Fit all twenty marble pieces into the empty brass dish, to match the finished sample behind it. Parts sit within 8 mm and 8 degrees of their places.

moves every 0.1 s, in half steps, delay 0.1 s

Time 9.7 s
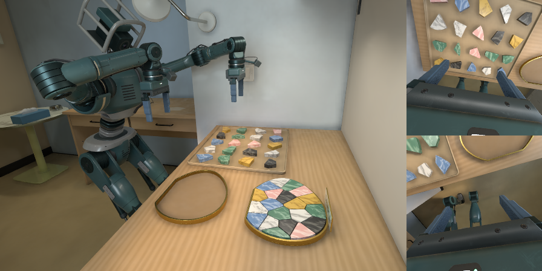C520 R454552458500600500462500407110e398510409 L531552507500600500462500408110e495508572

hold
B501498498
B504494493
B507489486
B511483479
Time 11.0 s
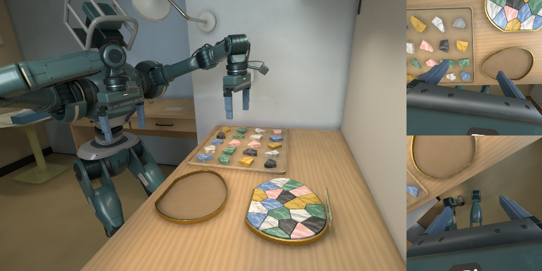C520 R433552409500600500440500420110e367510376 L520552436500600500440500420110e502508509

B519468461
B517471465
B515475469
B513480475
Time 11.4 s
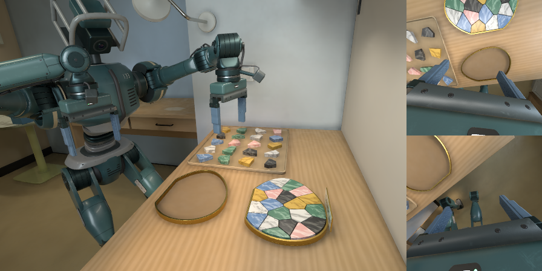C520 R420552390500600500431500427110e351510364 L510552407500600500431500428110e500508481

B510485481
B506491488
B502496495
hold
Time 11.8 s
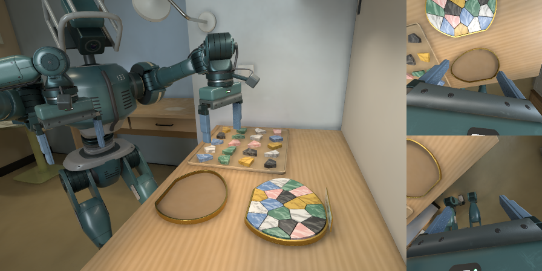C520 R415552383500600500428500430110e345510360 L505552397500600500428500430110e498508471

hold
hold
hold
L506504514500496500496
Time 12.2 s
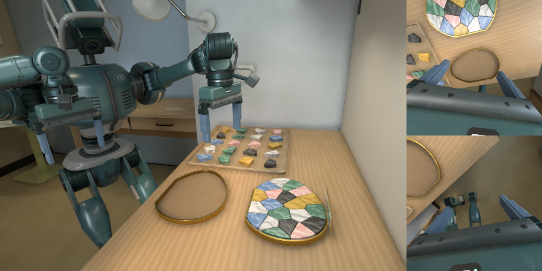C520 R416552384500600500429500430110e345510361 L506552397500600500428500430110e498508472

R498500499 L513510533500494500500
R496500499 L522518557500488500496
R494500498 L529524576502484501500
R494500498 L536530595501480502496
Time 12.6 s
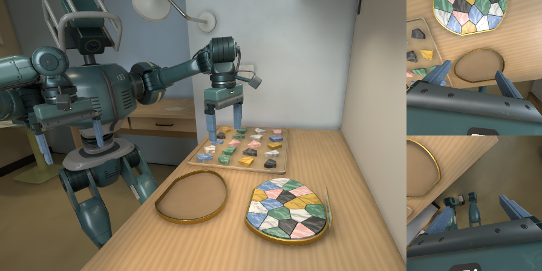C520 R415552383500600500429500430110e344511361 L510556409500600500434500424102e506510484

R492500498 L540534608499478502500e541510606
R492500498 L543536613500476500496
R490498497 L541534613500476500500
R489500495 L541536613502478501496
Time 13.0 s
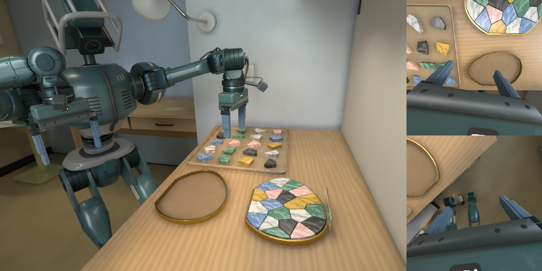C520 R413552383500600500429500430110e342511361 L520564433500600499449500414094e513514509

R489500495 L543536613502478501500
R489500497 L543536613502476501496e494518603
R489500497 L543536613502476501500
R487500494 L543534611500476500496
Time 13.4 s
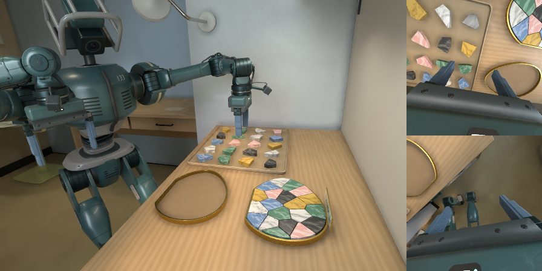C520 R410552382500600500429500430110e339512361 L529572459500600500465500406086e513519532

R487500494 L543538613500476500500
R487500494 L543538613502476501496
R487500494 L543536613502476501500
R487500496 L543536613500478500496
